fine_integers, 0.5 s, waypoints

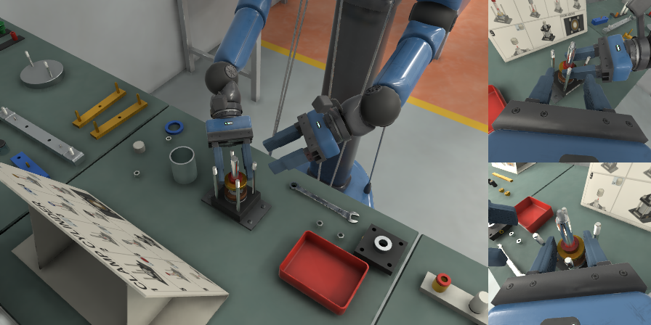R 544 38 946, 63 63 -46, 71 -70 0, 47. L 489 94 995, 63 -63 -45, -71 -71 0, 52. Base. Camera 977 389 1599, -54 -41 -74, -59 80 -1
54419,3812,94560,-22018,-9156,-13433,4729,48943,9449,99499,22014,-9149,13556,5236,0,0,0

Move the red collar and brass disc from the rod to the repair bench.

54155,3714,103053,-22014,-9159,-13443,3732,50769,7646,91535,22023,-9155,13556,5238,-11,3,1
